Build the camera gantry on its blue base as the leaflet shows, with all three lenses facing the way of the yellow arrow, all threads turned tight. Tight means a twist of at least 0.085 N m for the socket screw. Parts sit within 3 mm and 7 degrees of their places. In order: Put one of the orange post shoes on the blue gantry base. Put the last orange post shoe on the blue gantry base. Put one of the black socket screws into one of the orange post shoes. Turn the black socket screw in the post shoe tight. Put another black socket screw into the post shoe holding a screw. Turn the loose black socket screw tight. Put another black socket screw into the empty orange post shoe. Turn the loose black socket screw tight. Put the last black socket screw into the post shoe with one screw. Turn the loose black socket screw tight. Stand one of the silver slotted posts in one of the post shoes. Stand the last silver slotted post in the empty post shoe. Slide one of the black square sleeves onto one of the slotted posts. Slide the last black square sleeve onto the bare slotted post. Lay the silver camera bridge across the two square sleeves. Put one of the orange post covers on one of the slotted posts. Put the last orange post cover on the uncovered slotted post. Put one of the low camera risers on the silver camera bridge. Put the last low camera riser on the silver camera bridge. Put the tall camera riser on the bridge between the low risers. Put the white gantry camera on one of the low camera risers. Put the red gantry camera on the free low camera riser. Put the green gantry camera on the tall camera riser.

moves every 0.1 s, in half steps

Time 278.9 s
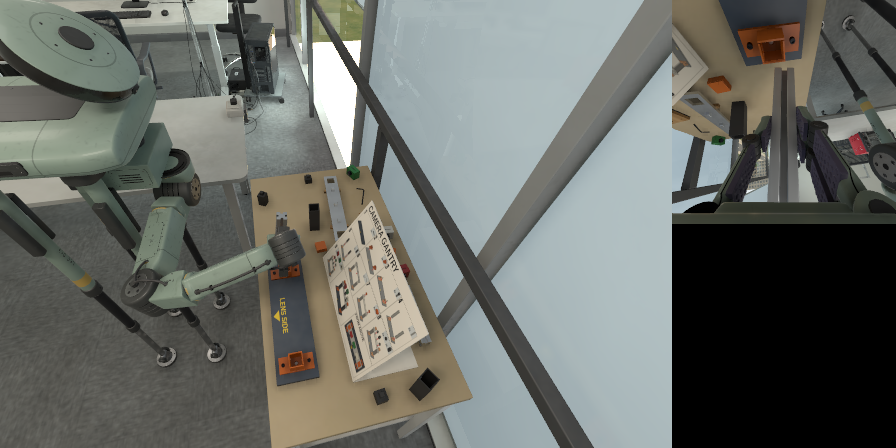C549 R465693394481573565402490483030e394678344

R508524448519488472500e473536500
R503520473509494484500
hold
hold
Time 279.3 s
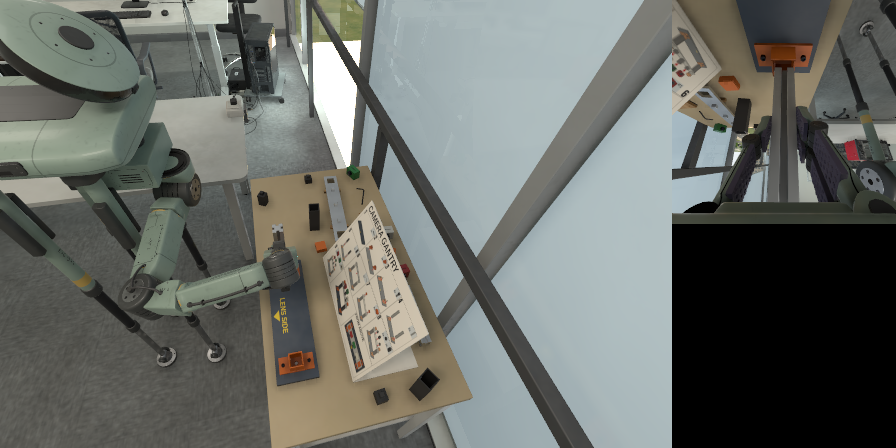C549 R466696389485571569402500479030e390683344

R501500502
hold
hold
R500500500
R500504497502500499500
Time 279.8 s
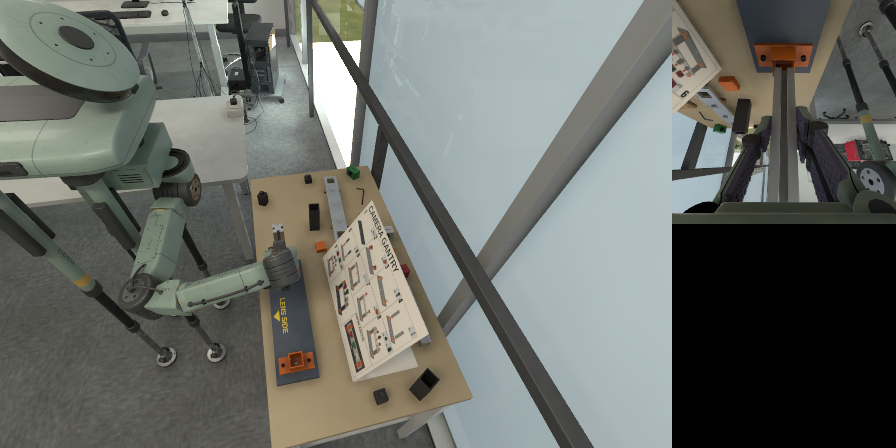C549 R466696389485571569402500479030e390683344

R502506496
R502508499
R500508500
R500510500
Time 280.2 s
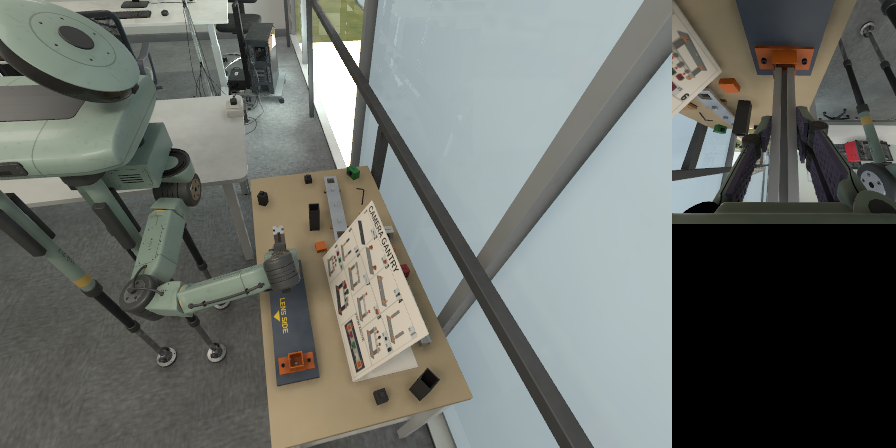C549 R466698389485570569402501479030e390685344

R500510500
R500508500
R500508500
R500510500
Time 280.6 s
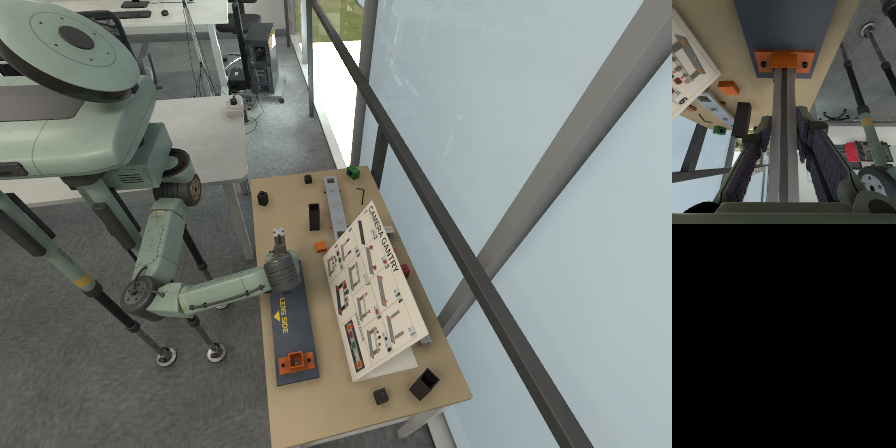C549 R466700389485570570402501479030e389686344

R500510500
R500510500
R500508500
R500508500e496498501
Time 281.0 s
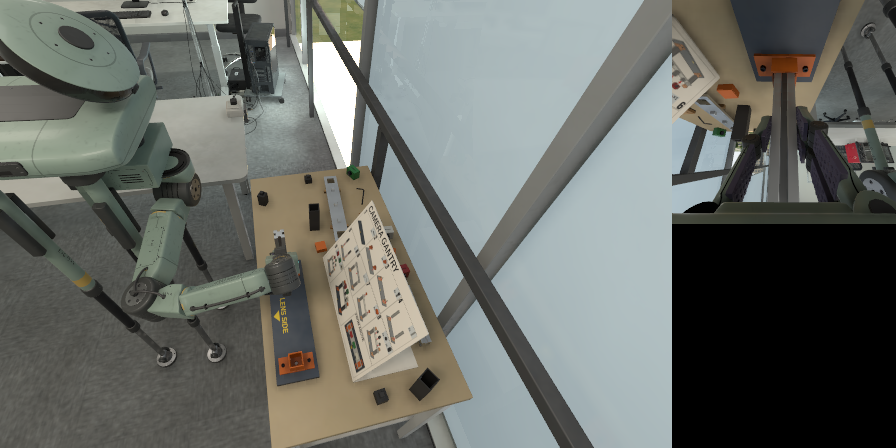C549 R466703389486570570402501479030e389688344

R500510500
R500510500
R500508500
R499508498e494492499
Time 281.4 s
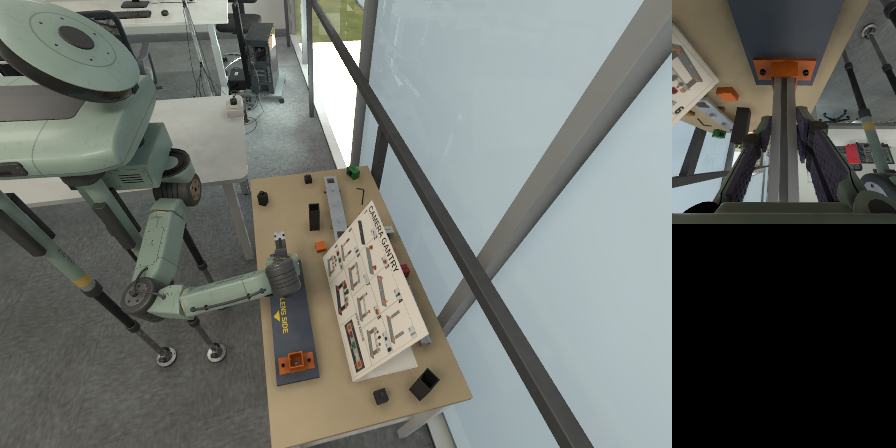C549 R466705389485570570402501479030e389688344

R499510498e493482497
R500510500e492482499
R500506500e494488499
hold
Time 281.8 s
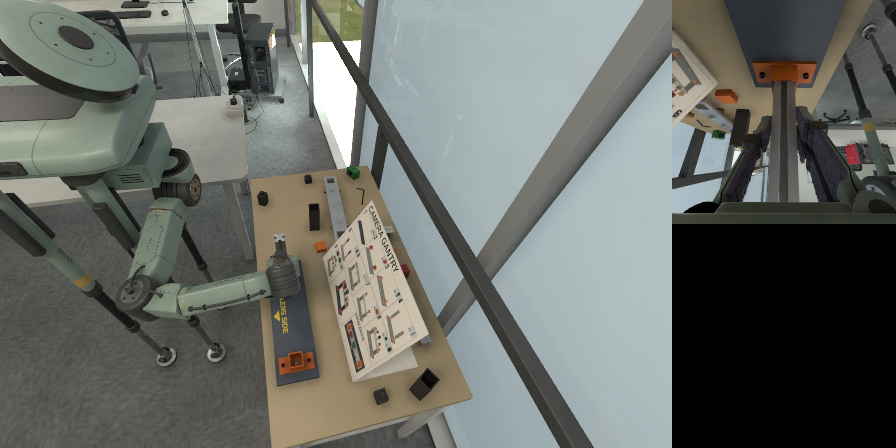C549 R466706389485570570402501479030e387685344

R500498500
hold
hold
hold
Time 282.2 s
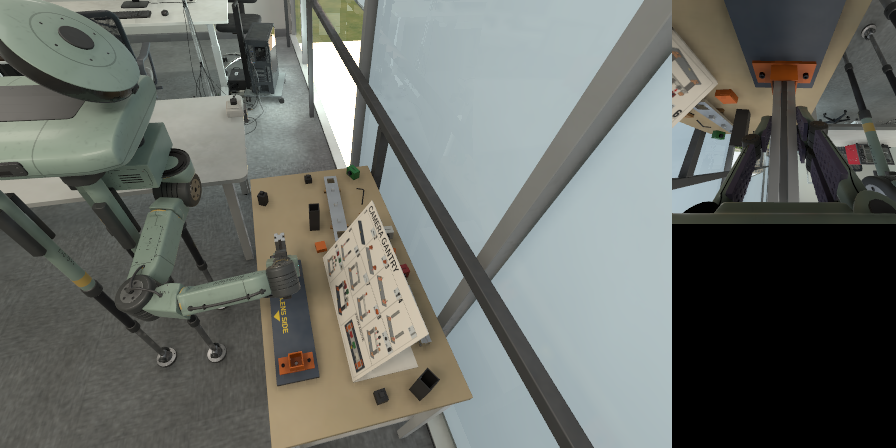C549 R466706389485570569402501479030e387685344

hold
hold
R500496500500500500512
hold
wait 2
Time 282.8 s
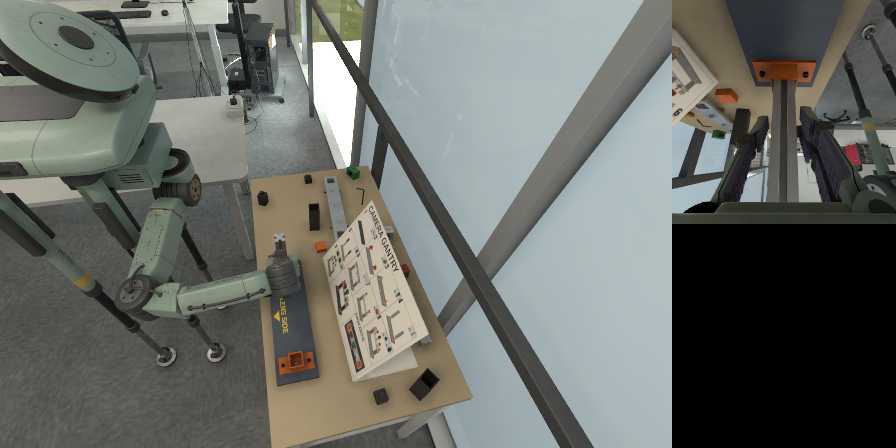C549 R466706389485570569402501479042e387685344

R501496494
R505480479
R506456464
R507424454e516452499
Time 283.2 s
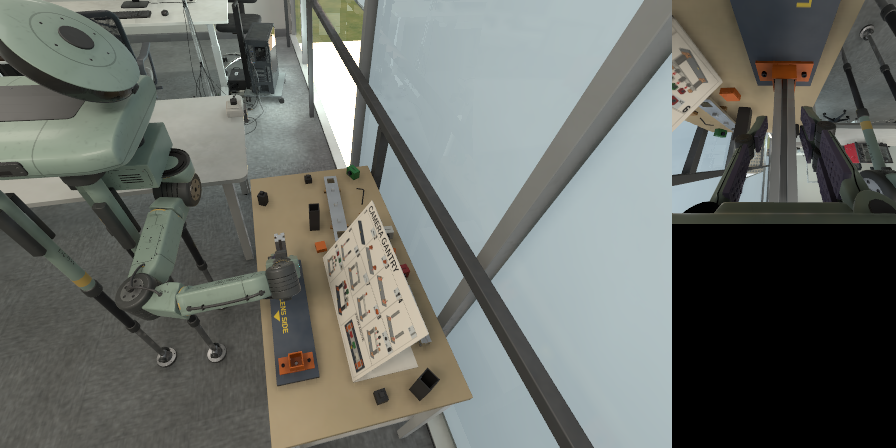C549 R467701385486570570402501479042e389682343

R501400463e514438500
R488390496e506438501
R475390530e492440503
R467394550e485444503
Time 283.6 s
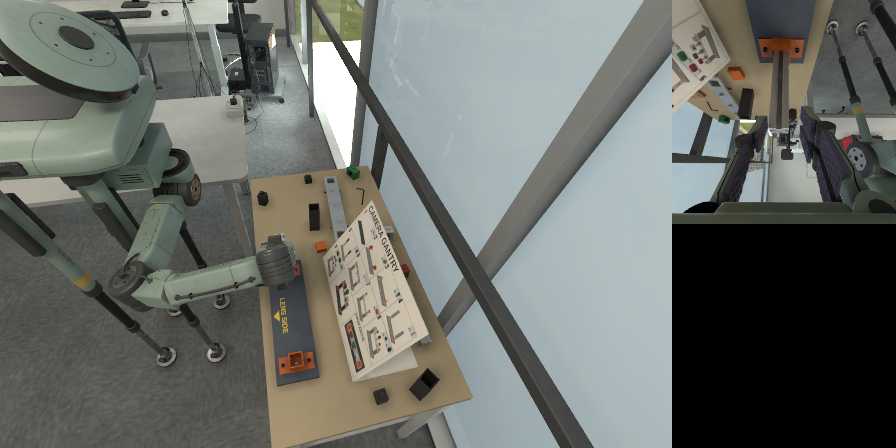C549 R465678383486571569402501479042e390669344

R465410554e483452504
R470450548
R480490534
R490504517
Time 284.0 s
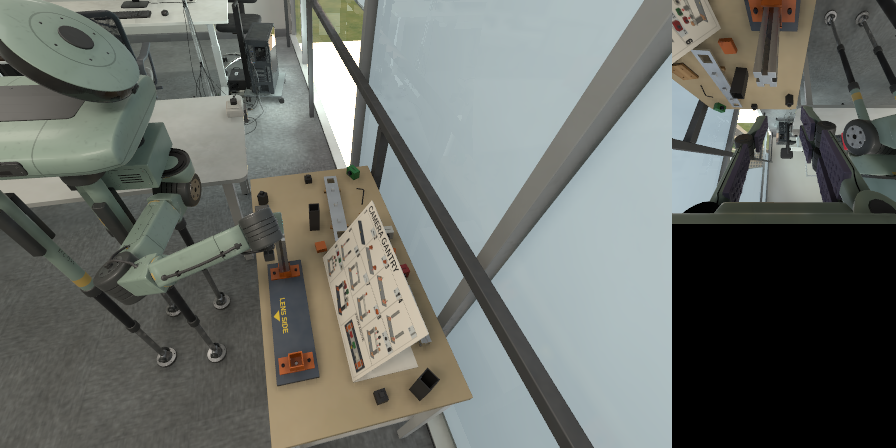C549 R458666393486571569402501479042e386662344

hold
hold
hold
B500499500
B501496500
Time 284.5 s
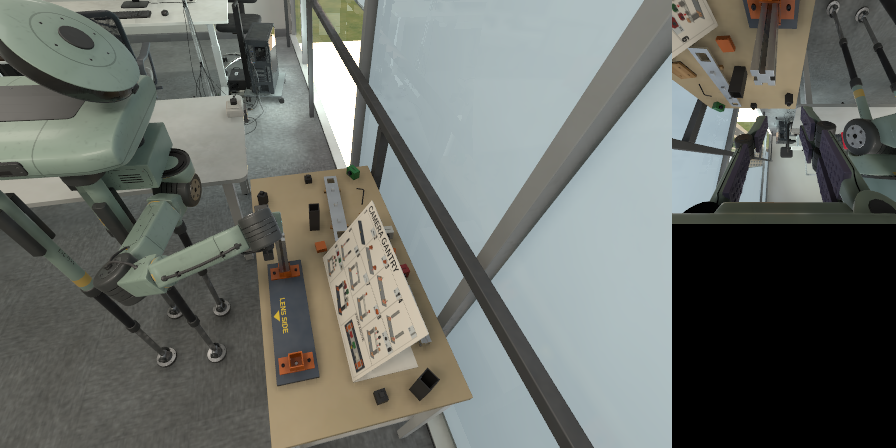C549 R458666393485571569402501479042e386663344

B501492500
B502489500
B502486500
B503482500
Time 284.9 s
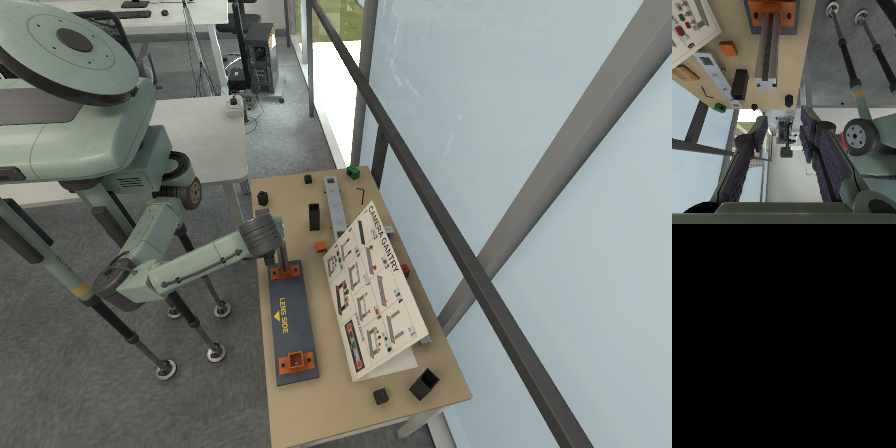C549 R459666389485571569402501479042e387663340

B504479500
B504476500
B504473500
B505470500
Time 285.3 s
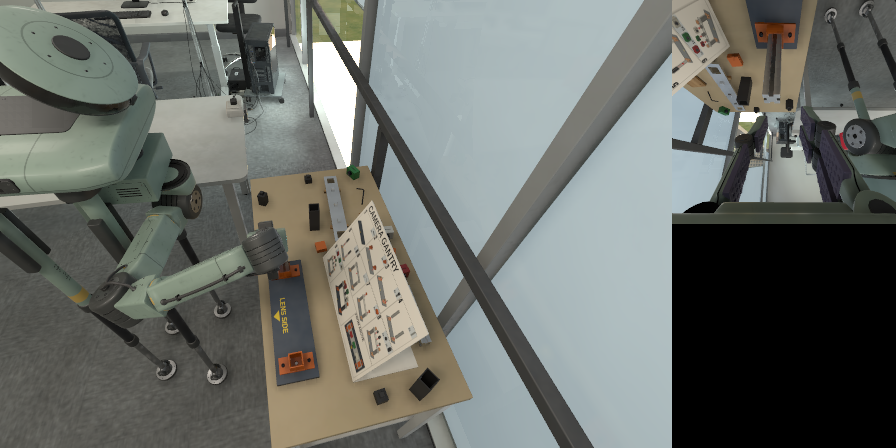C549 R463666379485571569402501479042e391663329

B506468500
B506465500
R500500500 B506463500
B506461500
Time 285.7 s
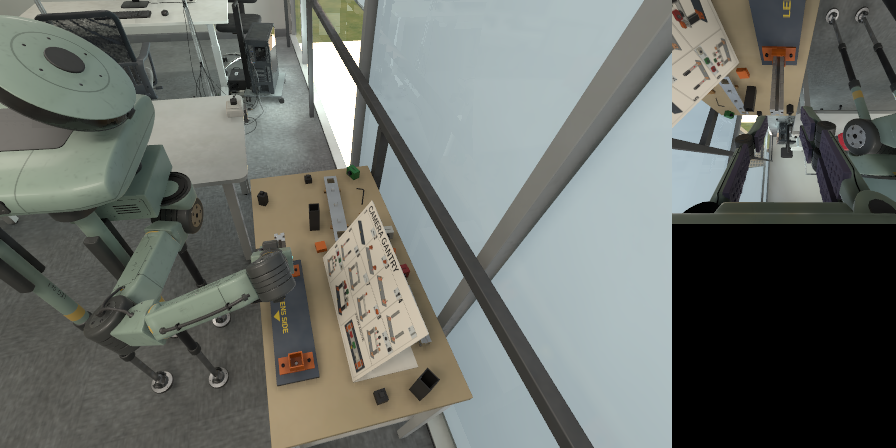C549 R467666364485571569402501479042e395663315

B507460500
B507458500
B507457500
B507456500
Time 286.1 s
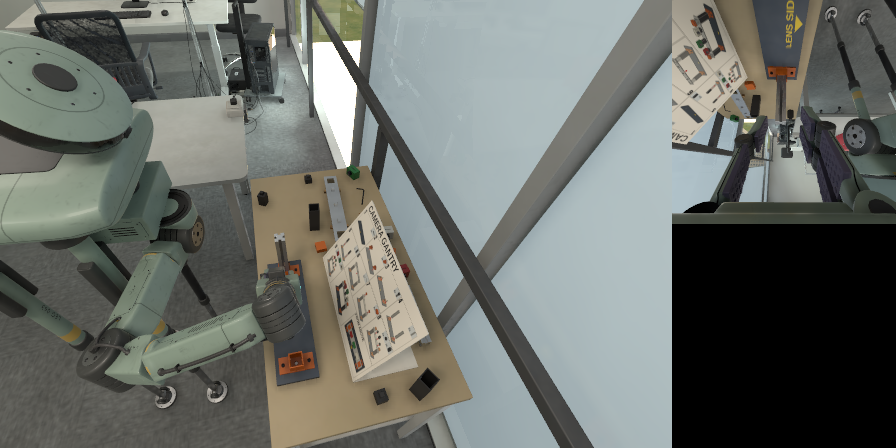C549 R473666347485570569402501479042e401663297

B508456500
B508455500
B507456500
B507456500
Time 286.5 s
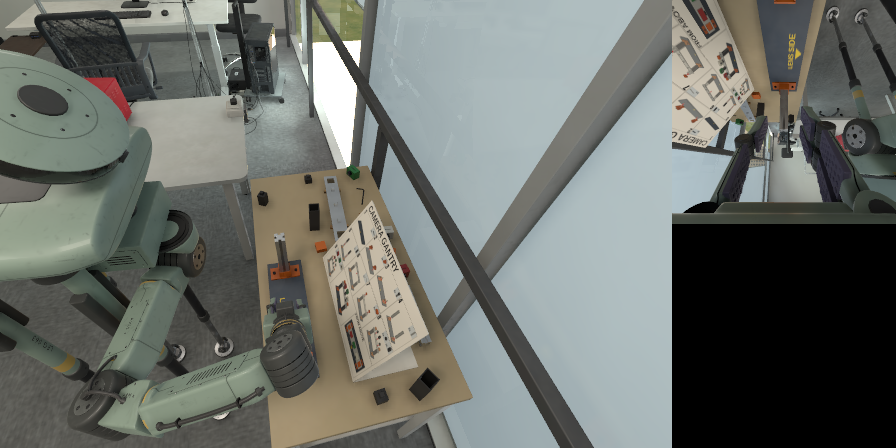C549 R479666328485570569402501479042e407663279

B507456500
B507457500
B507459500
B507460500
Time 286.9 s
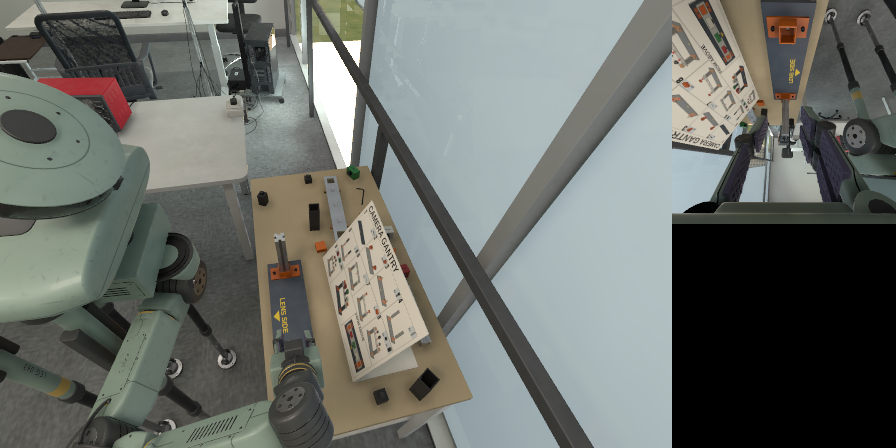C549 R485666309485571569402501479042e413663260

B506462500
B506463500
B506466500
B506468500
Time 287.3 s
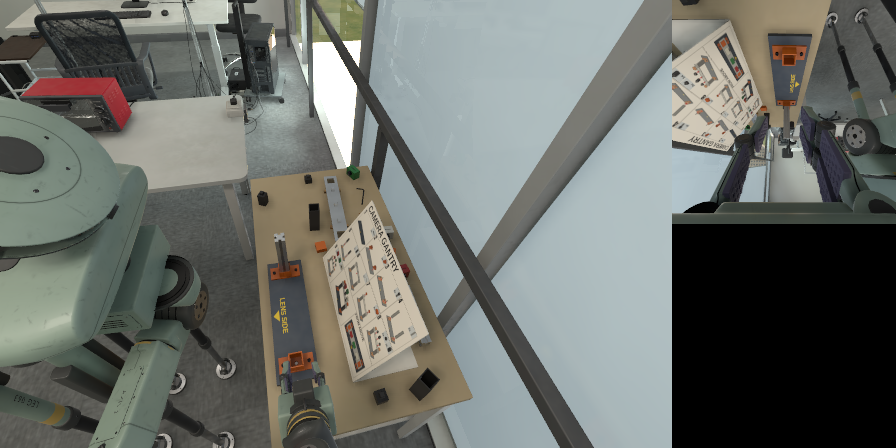C549 R490666294485570569402501479042e418663245

B505471500
B504474500
B504476500
B503479500
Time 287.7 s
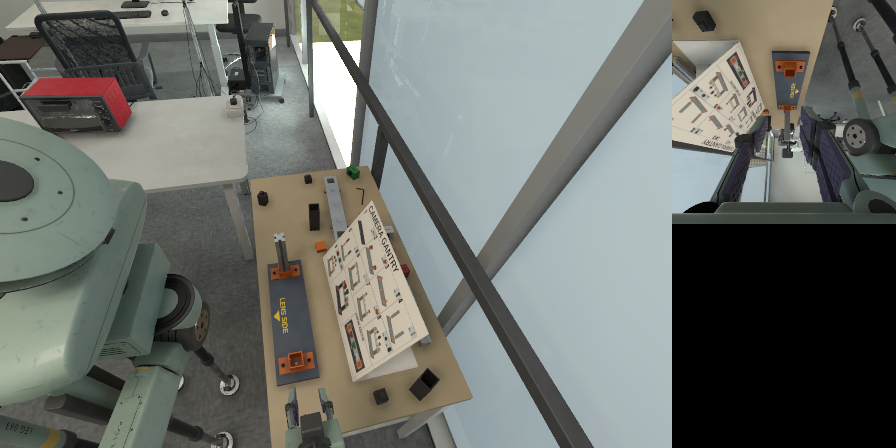C549 R494666282485570569402501479042e422663233

B503482500
B502486500
B502490500
B501493500
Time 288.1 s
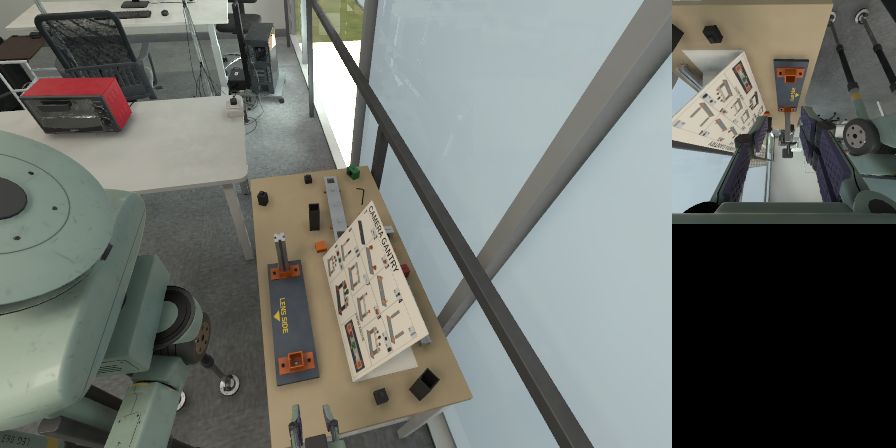C549 R496666276485570570402501479042e424663227

hold
hold
hold
hold
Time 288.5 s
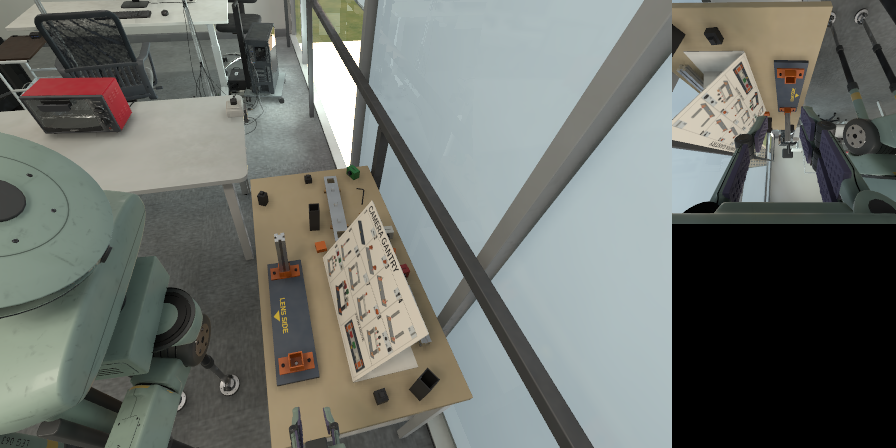C549 R496666276485570569402501479042e424663226

hold
R501460502499508508500
R506422505497516517500e512434514
R516402516494524523500e519408523
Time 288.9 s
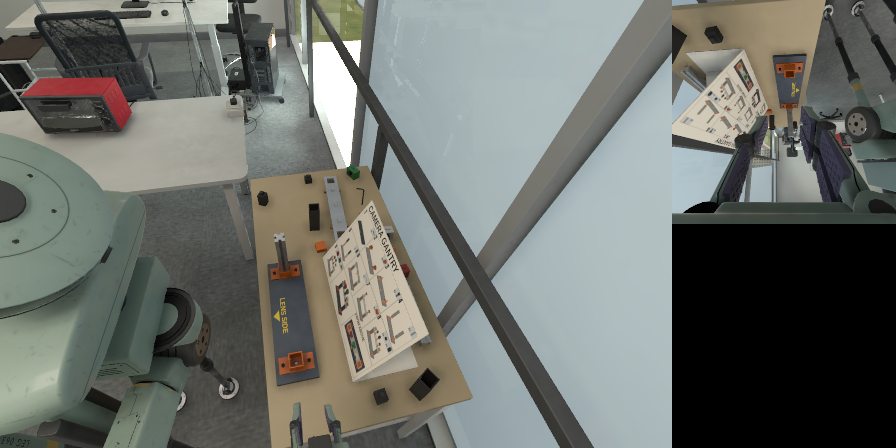C549 R496658276485570569401494485042e425656228

R529400528493530529500e540420526
R552416549494534533500e577456522
R571448567495536535500e597488520
R582476575494538536500e599500523
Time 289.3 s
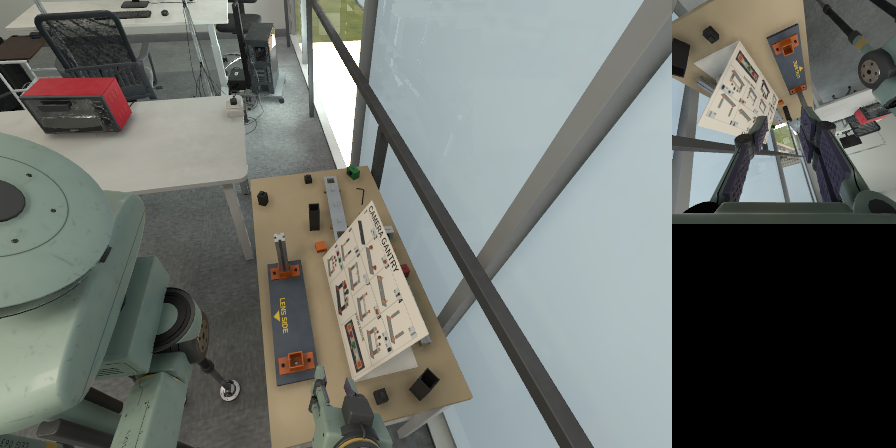C549 R507641286485571569405471510042e440645233

R583492576492538537500e596502528
R585498580493540539500e596506533
R585502580494542541500e591502539
R584504578493544542500e585500545
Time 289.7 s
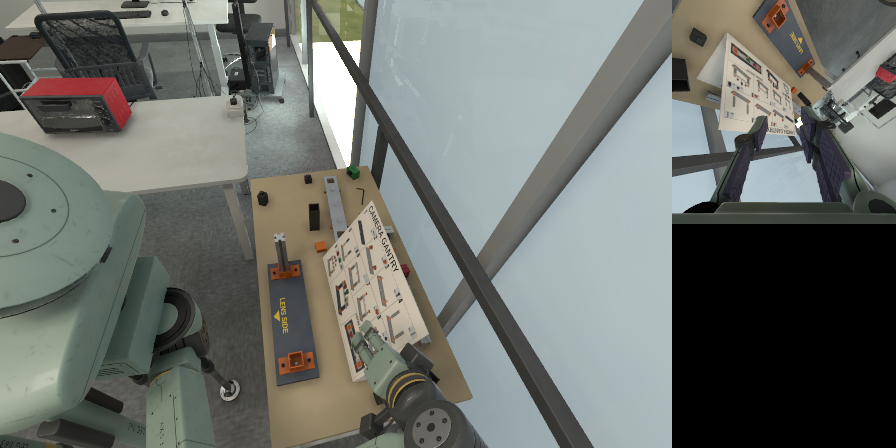C549 R524639303484571569424446538042e460645241

R582502575491544540500e582500550
R582502575491544540500e578498555
R580502573493544539500e574498560
R582502575493546542500e571492570
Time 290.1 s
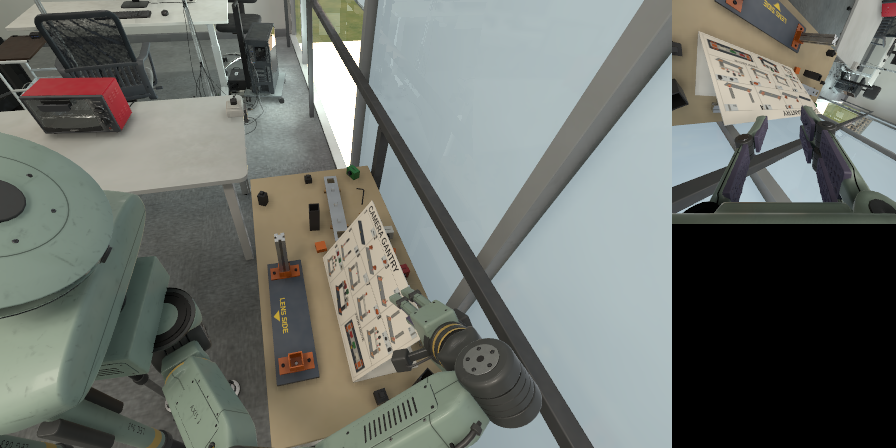C549 R541639319485571569460432561042e478644254

R579502574493546542500e570494576
R578506573491544540500
R578516573491544540500
R569540564491544540500
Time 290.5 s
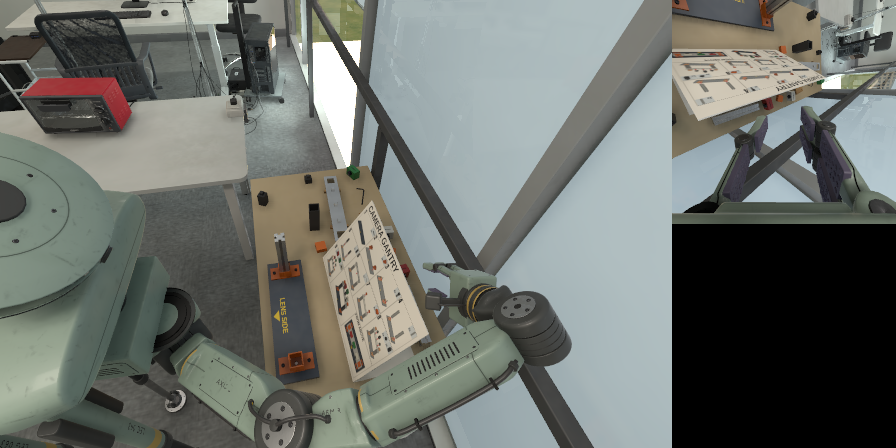C549 R558640335485570569504430572042e491642273

R561566555491544540500e539528546
R546588538491544540500
R534602528493544542500
R523610518491544540500
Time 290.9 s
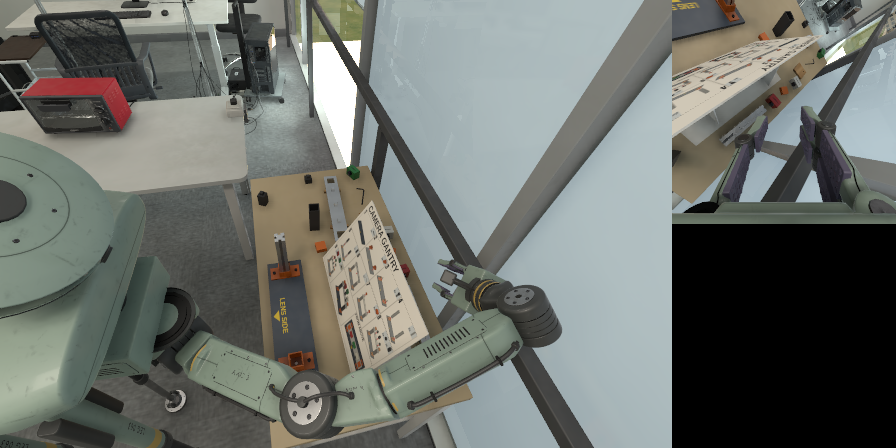C549 R568657345485571569547444568042e498649278

R516614513491542540500e499548471
R510612508493540539500e497544471
R508616504493540539500e496546473
R506618505494538536500e496548476
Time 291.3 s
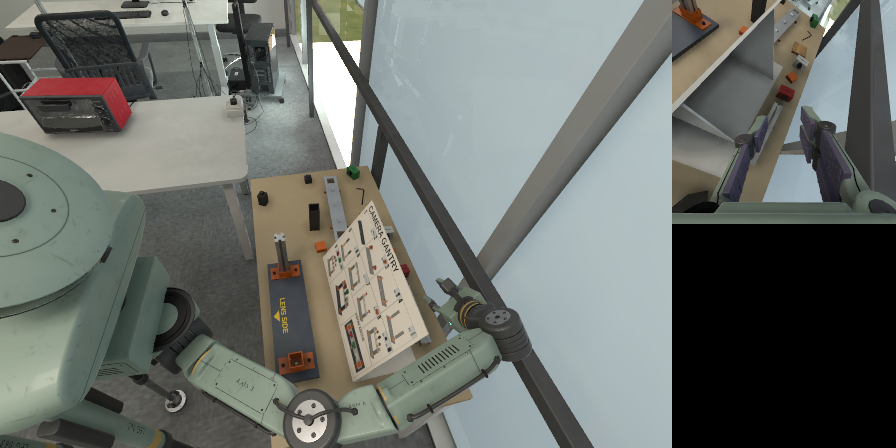C549 R571682347485570569580467551042e498660273

R505618504493536532500e498546480
R504622502493534532500e499548484
R503618500495532531500e500548490
R502600499496526525500e500542493
